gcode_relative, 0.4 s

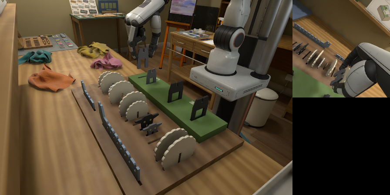R 578 18 196, 1 1 -100, 100 1 1, 25, tips 21 34 177, 21 97 178, 9 64 89, -14 60 79, -31 59 72. Camera 912 583 405, -45 -72 -52, -86 52 3

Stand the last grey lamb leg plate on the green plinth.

G91 G1 X-41.8 Y-69.8 Z-25.3 A0.0 B0.0 C0.0 S10.2
